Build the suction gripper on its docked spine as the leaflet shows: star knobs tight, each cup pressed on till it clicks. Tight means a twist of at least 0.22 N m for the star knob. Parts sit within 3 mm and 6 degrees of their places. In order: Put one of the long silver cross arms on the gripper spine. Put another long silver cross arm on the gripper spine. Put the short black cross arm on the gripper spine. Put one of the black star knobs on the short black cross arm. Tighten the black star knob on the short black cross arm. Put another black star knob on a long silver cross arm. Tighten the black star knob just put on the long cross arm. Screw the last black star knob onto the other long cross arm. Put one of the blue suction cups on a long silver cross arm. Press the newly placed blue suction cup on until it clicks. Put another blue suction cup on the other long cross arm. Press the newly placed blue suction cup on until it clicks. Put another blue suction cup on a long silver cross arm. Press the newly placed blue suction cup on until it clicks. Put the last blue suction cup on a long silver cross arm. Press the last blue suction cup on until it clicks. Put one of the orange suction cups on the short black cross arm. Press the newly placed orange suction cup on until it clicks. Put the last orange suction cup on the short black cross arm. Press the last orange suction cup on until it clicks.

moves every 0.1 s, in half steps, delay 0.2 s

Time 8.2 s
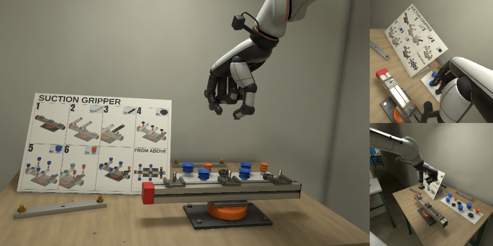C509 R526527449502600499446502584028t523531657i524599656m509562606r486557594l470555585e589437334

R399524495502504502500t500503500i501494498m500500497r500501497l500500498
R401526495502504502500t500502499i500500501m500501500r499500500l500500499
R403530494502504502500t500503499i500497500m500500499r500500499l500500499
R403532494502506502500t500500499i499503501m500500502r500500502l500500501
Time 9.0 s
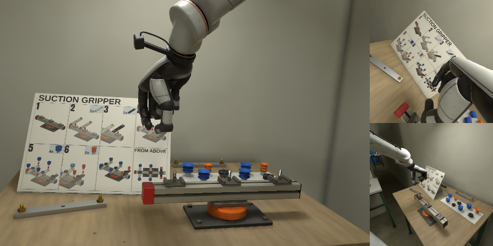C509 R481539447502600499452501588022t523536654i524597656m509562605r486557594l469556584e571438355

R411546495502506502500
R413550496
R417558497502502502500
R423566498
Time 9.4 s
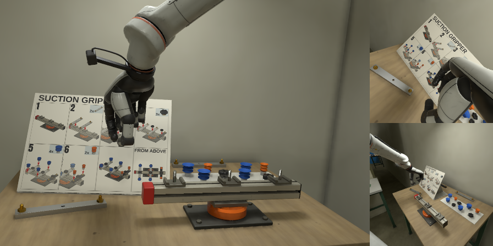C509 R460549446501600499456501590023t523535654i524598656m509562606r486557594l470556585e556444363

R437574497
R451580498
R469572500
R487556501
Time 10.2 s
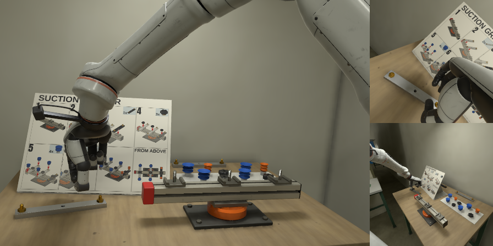C509 R438576446501600499456501590023t523535654i524598656m509562606r486557594l470556585e534459373

hold
hold
hold
R504496501
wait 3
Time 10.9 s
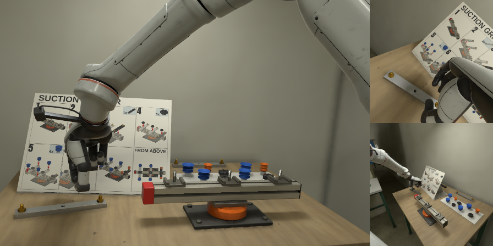C509 R439576446500600500456500590023t523535654i524598656m509562606r486557594l470556585e534459373

R502518500
R502540502
R502556502500502500500
R500554502
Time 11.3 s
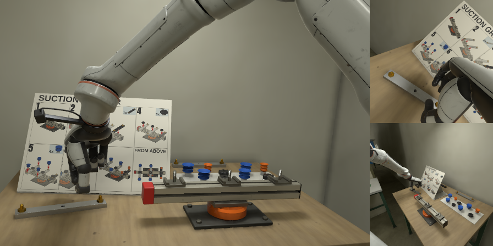C509 R439580446501600500456501590023t523535654i524598656m509562606r486557594l470556585e532460374

R500544500
R502530500
R504512501
hold
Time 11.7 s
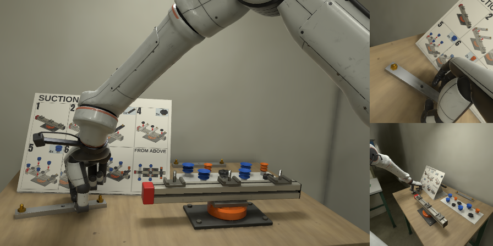C509 R438590446501600499457501590023t523535654i524598656m509562606r486557594l470556585e529464376

hold
R502502500
R502504500
R502504498
hold
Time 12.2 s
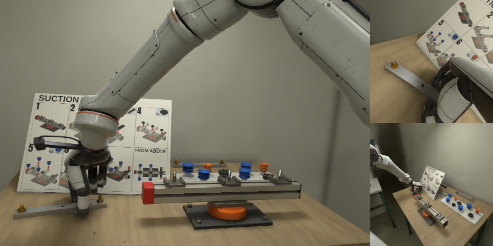C509 R438591447500600500457500590023t523535654i524598656m509562606r486557594l470556585e528465376

R502502498500500500500i499501502
hold
Ri499502502
Rt501503500i500499501
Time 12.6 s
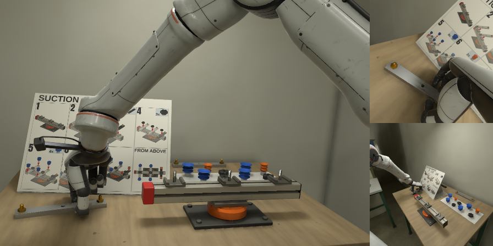C509 R438591447500600500457500590023t523535654i524597655m509562606r486557594l470556585e528465376

Rt501506500i500496501
hold
Ri500496500
R505504497t500497500i501495500
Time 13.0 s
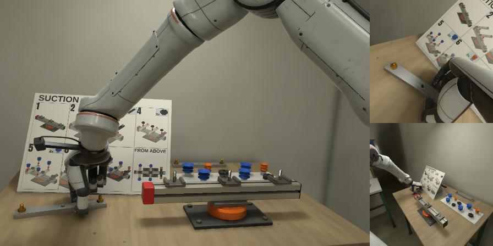C509 R438591447500600500457500590017t524540654i524594656m509562605r486557594l470556585e528465376

hold
Ri500496501
Ri500496501
Rt500506499i500497499m500500499r500500498l500500499
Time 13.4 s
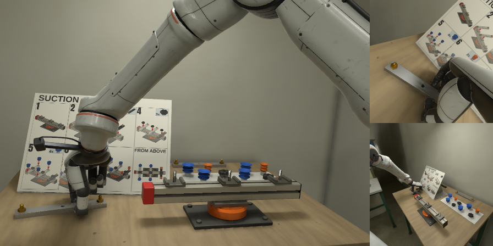C509 R438591447500600500457500590017t524537654i525590656m509562605r486557594l470556585e528465376

Rt501514496i502490495m500500496r500500496l500500497
Rt502521493i503484492m500500495r500500496l501500496
Rt502520492i503483491m500500495r500500496l501501496
Rt502521492i503481491m500500495r500500496l501501496
Rm500500496r500500496l501501497
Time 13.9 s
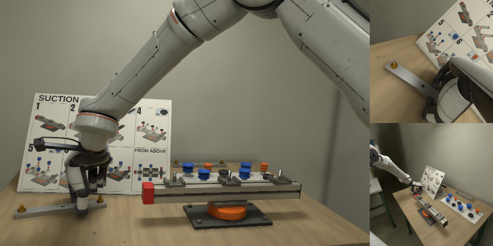C509 R438591447500600500457500590011t524542654i525588655m509562601r486557590l470556581e528465376

Rm500500496r500501496l500501497
Rm500500496r500501496l500501497
Rm500500496r499501496l500501497
R504500501500500502500t502519492i503482492m500500496r499501496l500501497
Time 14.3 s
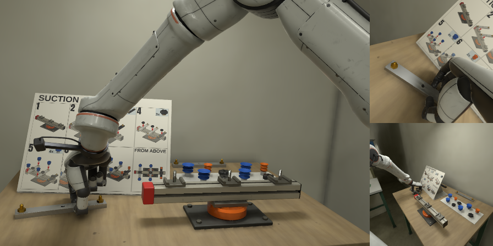C509 R438591447500600500457500590011t524543654i525588655m509562595r486557585l470557577e528465376

R504494501496500507500t502518493i503483493m500501497l500501497
R508488502493500515500t502517493i503484493m500502498r500502498l500501498
R510480502487500524500t502516493m500502498
R509470504485500530500t502515493i503485492r500502499
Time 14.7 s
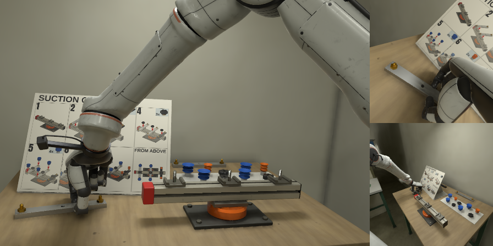C509 R438591447496600498457500590011t524543654i525588656m509562591r486558581l469559573e529465376

R507458504488500526500t502515494i503485493r499502499
R508450502490500520500
R510438500493500515500t502514494
R515422499496498507500
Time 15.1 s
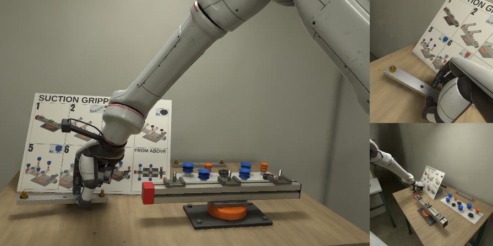C509 R439584447478597489457500590012t524543654i525588656m509564589r486561580l469559572e536460378

R515420499498494502500
R513444497498488500500
R511470498498484500500
R508476500498482500500
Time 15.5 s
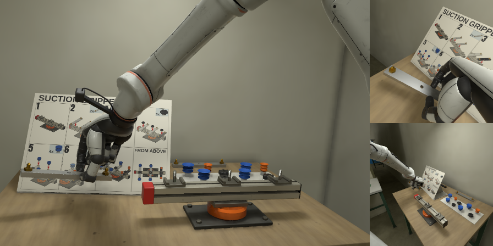C509 R441569447474596486453500588012t524543654i525588656m509564589r485561579l469559572e545452374

R508472500500480502500i502486493
R512468501500478502500
R518466502498474502500
R520464500498472502500
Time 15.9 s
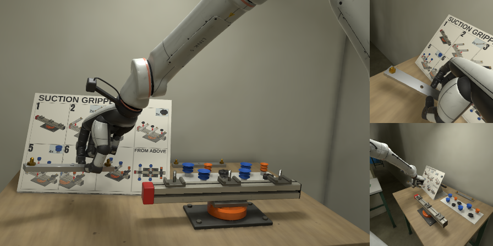C509 R443564447477596483440500580012t524543654i525588656m509564589r485561579l469559572e548451375

R526464502498468502500
R531462500500464502500
R535462501500462502500
R539468500498462502500
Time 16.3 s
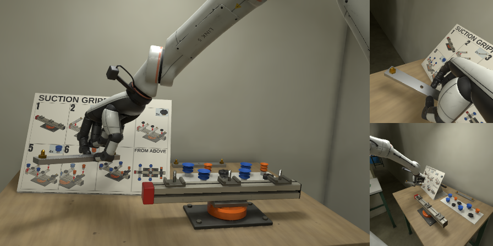C509 R449557447481596478423500564012t524543654i525588656m509564589r485561579l469559572e552450377

R543474501496464499500
R543478501496464499500
R545480499498462500500
R547486500498462500500
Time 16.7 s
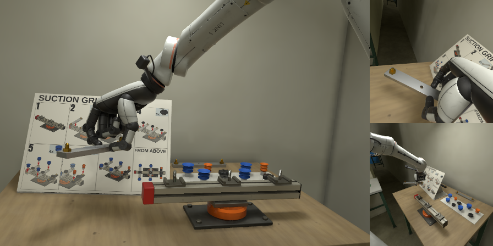C509 R456552447487596474410500543012t524543654i525588656m509564589r485561579l469559572e555450379

R549490500496462499500
R549494500496464499500
R547496500496464499500
R547498498497462497500
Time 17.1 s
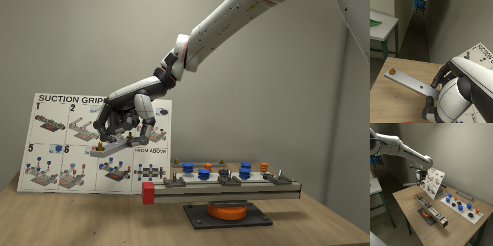C509 R466549447495596472401499516012t525543654i525588656m509564589r485561579l469559572e556451383

R549502498497462497500
R554508497497466497500
R564514497497474497500
R566520498497484497500
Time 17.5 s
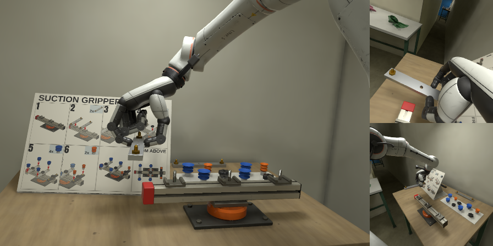C509 R476549446502596472401499488012t525543654i525588656m509564589r485561579l469559572e557455389

R558528498497492497500
R539526498
R519514498
R507502497
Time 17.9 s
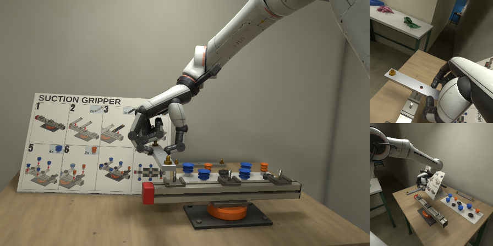C509 R489554446505596471402499478012t525543654i525588656m509564589r485561580l469559572e559455391

hold
hold
hold
hold
hold
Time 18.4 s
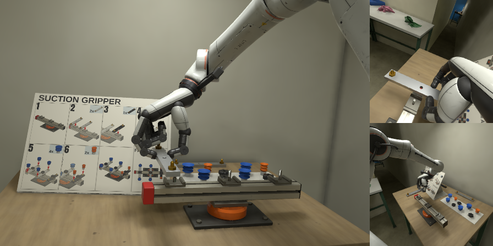C509 R490556446506595471403500478012t525543654i525588656m509564589r485561579l469559572e560456392

R501498496
hold
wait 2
R520500502500500502500
R536502504499500504500
